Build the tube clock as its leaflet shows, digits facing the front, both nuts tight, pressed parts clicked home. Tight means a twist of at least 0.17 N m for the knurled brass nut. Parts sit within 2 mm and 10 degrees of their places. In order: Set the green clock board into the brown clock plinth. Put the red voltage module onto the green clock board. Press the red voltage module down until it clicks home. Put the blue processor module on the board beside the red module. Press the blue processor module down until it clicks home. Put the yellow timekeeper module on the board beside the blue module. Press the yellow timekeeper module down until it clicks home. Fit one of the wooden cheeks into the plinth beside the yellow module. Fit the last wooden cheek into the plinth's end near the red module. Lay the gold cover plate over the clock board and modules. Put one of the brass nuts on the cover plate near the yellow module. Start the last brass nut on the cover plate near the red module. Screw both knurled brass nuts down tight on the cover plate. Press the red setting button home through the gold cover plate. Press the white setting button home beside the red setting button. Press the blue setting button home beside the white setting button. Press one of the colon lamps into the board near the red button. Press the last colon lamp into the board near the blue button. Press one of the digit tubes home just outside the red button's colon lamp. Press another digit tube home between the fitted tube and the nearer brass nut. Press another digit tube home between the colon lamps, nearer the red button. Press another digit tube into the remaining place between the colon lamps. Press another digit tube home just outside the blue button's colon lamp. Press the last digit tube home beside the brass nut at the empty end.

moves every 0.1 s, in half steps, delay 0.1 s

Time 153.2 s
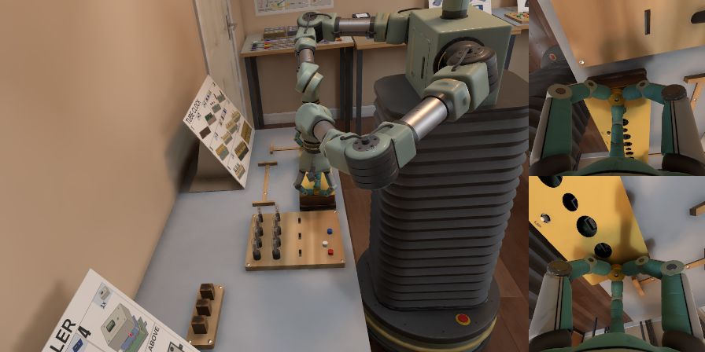C533 R527672548501600501470500595019t500482632i515508631m484510632e536587612 L523673481500600500400500490020t500517631i515491631m484492632e547606415

R503496500499642502500 L502496501500640500500m509502495
R503496500500642500500 L503496500500640500500
R502496501500642500500 L503496500500642500500
R502496501500642500500 L503496500500642500500
R502496501502642501500 L502496501500642500500
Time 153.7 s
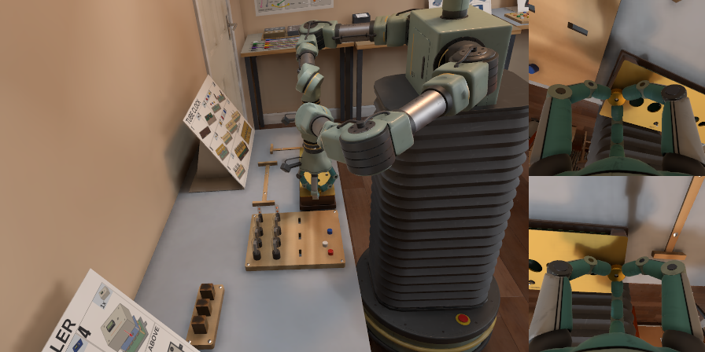C533 R527673548500600500573500569019t500482632i514508631m484510632e538596615 L523673481500600500447500585020t500517631i516491631m484491632e545598416

R502496501502642501500 L502496501500640500500
R503496500502642501500 L502496501500640500500
R503496500500642500500 L502496501500640500500
R503496500500640500500 L502494501500640500500
R502496501500640500500 L502494501500640500500
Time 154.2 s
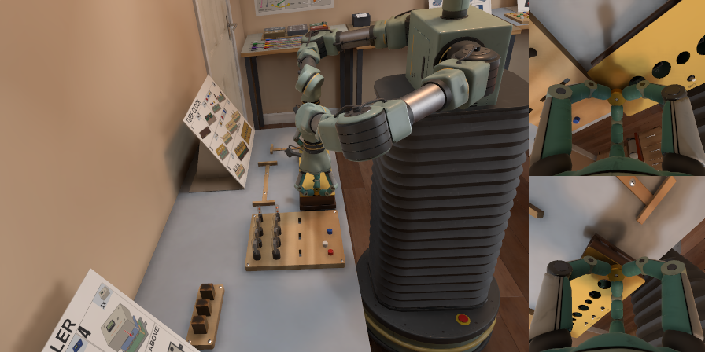C533 R527673548500600500599500484019t500482632i514508631m484509632e540605617 L523673481500600500533500594020t500517631i516491631m484491632e544591417

R502496501500642500500 L502494501500640500500m509502495e489458515
R502496501502642501500 L504496501500642500500
R502496501500642500500 L504496501500642500500
R502496501500642500500 L503496502499642502500
R502496501500634500500t500503498i495498497m506495496 L502494501500632500500t500498499i494503497m507502496
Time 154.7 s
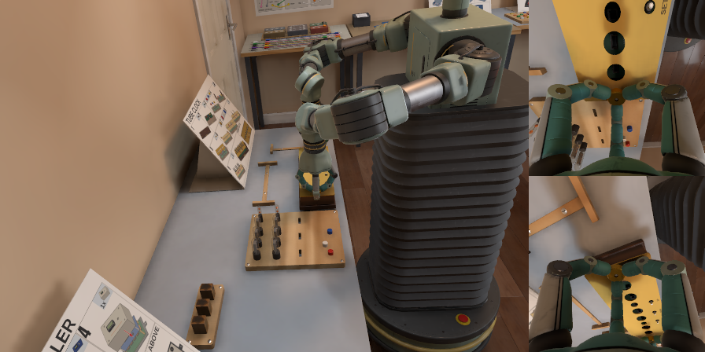C533 R527673548500600500539500408019t500482632i514508631m484509632e542615617 L523673481500600500598500522020t500517631i516491632m484491632e542583420

R503496502500596500500t500501499i498499499m502498499 L502494501500596500500t500499500i498501499m502501499
R504496501500552500500t500499500i501500500m499500500 Lt500501500i501500500m499500500
Rt500498500i502501500m498501500 Lt500502500i502499500m498499500
Rt500497500i503502500m497501500 L502496501499504502500t500503499i502499499m498498499
R502498501t500497500
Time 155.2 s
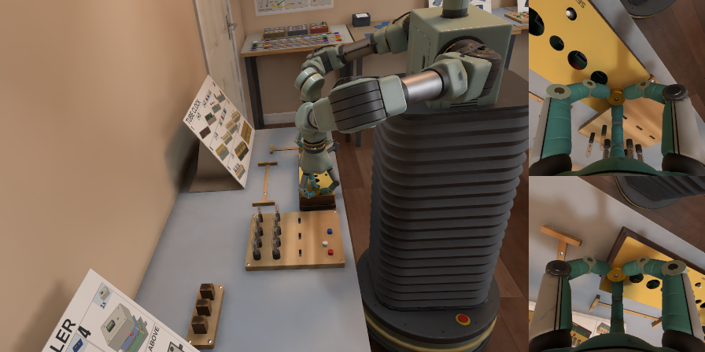C533 R527672548500600500488500401024t500480632i516509631m482511633e543619616 L523672481500600500596500471024t500519631i518490632m482491632e541580421

R502498501500500500500m499500499 Lt500502500i501499500m498499500
Lt500502501i501499501
R502498501500492500500i501501500 L504498501500492500500i501499501m499499501
R502498501500454500500i501501501m499500501 L504498501500454500500t500501501
R502498501500408500500i501501501 L504498501500408500500
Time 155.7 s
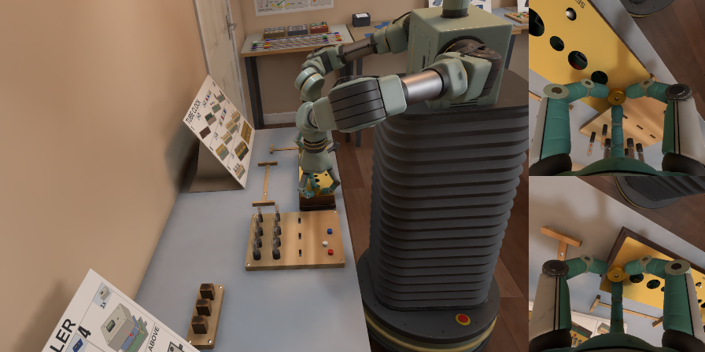C533 R527672548501600500490500401028t500478632i518511631m481511632e543618616 L523672481499600500596501472029t500522632i519489632m481489632e541580421

R502496501500374500500i501501501 L502498501500372500500
R502496501499358502500 L503498500500358500500
R502496501499356502500 L500498500500354500500
R503498500500354500500 L503498500500354500500
R503498500500354500500 L502498501502354501500
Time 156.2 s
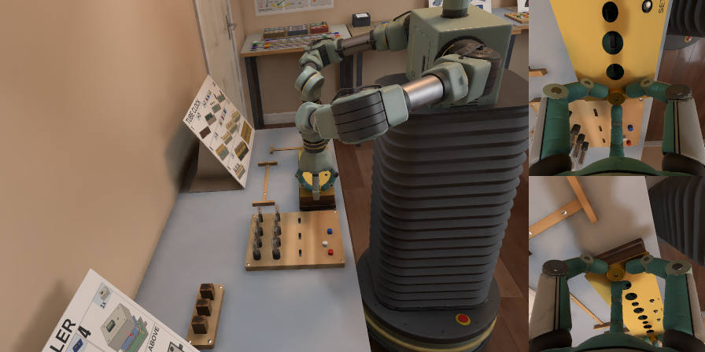C533 R527672548500600500571500430029t500477632i519511632m480511633e541609617 L523672481500600500582500558029t500523632i519489632m481489632e543587419

R503498500500354500500 L503498500502354501500
R502496501500354500500 L502498501502354501500
R503496502500354500500 L503498502500354500500
R503496502500354500500 L503496502500354500500
R503498502500354500500 L502496501500354500500
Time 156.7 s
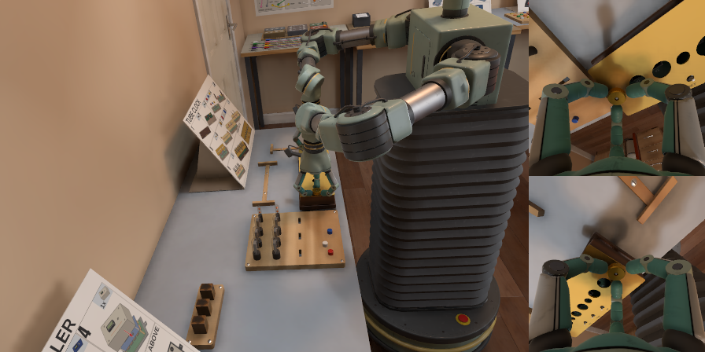C533 R527672548500600500596500526029t500477632i519511632m480511633e538598616 L523673481500600500491500600029t500523632i519489632m481489632e545595416

R502498501500354500500 L503496500500354500500
R502498501500352500500 L502498501500354500500
R502498501500352500500 L502498501499352502500
R502498501500354500500 L502498501499352502500
R502496501500354500500 L502498501500354500500e506532499
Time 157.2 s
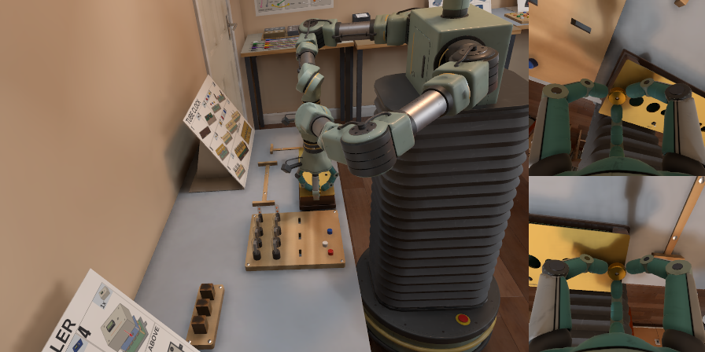C533 R527672548500600500525500597029t500477632i519512632m480511633e537589613 L523672481500600500409500542029t500523632i519489632m481489632e547603415

R502496501500354500500 L502498501500354500500
R503498500500354500500 L503498502500354500500
R502498501501354498500 L502496501500354500500
R502498501501354498500 L503498502500354500500
R502496501500354500500 L502498501500354500500
